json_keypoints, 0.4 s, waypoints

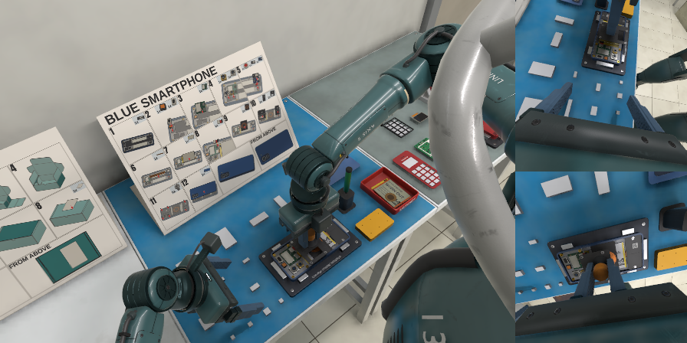R 361 -161 859, -5 -1 -100, -25 -97 2, 23. L 403 9 867, -16 -62 -77, -97 26 0, 100. Base. Camera 151 191 1525, 46 -48 -75, -77 -64 -7
{"right": {"points": [366.6, -159.6, 978.8, 366.6, -139.9, 858.5, 355.7, -181.3, 859.4]}, "left": {"points": [422.8, 83.9, 958.8, 345.1, 24.6, 866.9, 461.0, -6.2, 867.0]}, "base": [0.0, 0.0, 0.000]}

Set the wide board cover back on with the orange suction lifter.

{"right": {"points": [382.4, -120.5, 973.3, 378.7, -110.6, 853.3, 373.6, -130.1, 853.6]}, "left": {"points": [422.8, 83.9, 958.7, 345.0, 24.6, 866.9, 460.9, -6.2, 866.9]}, "base": [0.1, 0.0, 0.000]}
